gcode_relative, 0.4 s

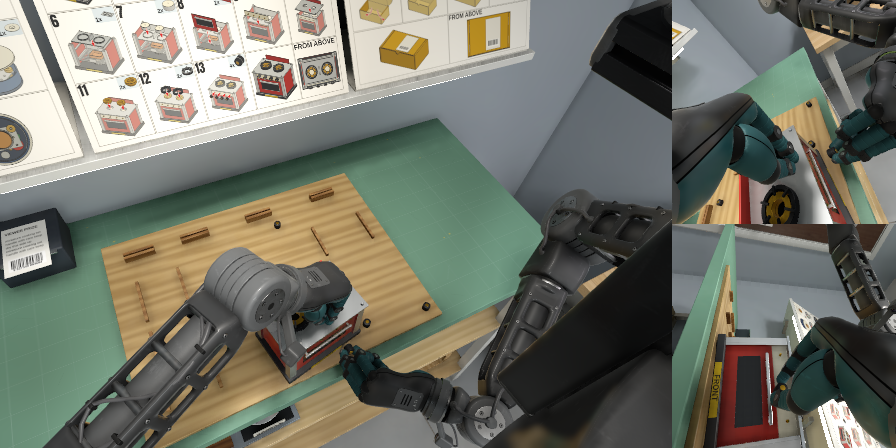R 293 0 96, 94 1 -33, 14 89 43, 3, tips 14 33 125, 16 58 125, 7 44 67, -10 41 59. L 346 26 177, 2 -5 -100, -11 99 -5, 0, tips 15 -40 124, 24 -49 125, 6 -49 125, -10 -41 61. Base. Camera 113 222 798, 48 -39 -79, -55 -83 9

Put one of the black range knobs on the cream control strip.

T1 G91 G1 X1.9 Y41.7 Z7.0 A-9.5 B-7.5 C10.3 S0.0
